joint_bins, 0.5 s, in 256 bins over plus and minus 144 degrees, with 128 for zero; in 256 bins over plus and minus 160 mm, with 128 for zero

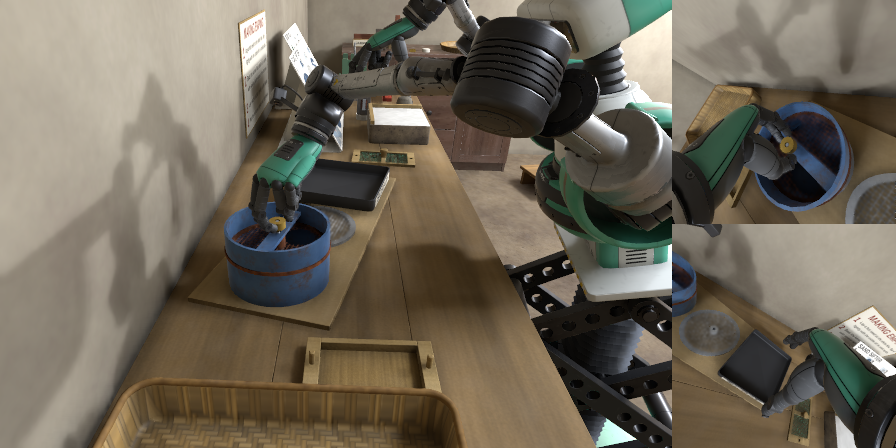R joints 130 55 -75 120 86 -98 64, 474 -152 267, 0 0 -100, 100 0 0, 96, tips 15 -12 123, 24 105 124, 6 106 125, -10 40 67, -22 39 60. L joints 143 31 -126 96 86 -89 115, 598 204 122, 1 1 -100, -51 -86 -1, 28, tips 15 -24 124, 24 -68 125, 6 -66 125, -10 -43 56, -22 -42 51. Torso joints 138. Base. Camera 391 866 486, 15 -87 -48, -98 -18 2

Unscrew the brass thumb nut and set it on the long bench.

128 128 128 128 128 128 128 255 128 128 128 128 128 128 128 128 128 128 128 128 128 128 128 127 147 131 137 125 154 76 79 128 128 128 128 127 128 128 126 128 128 129 133 128 129 132 128 128 128 128
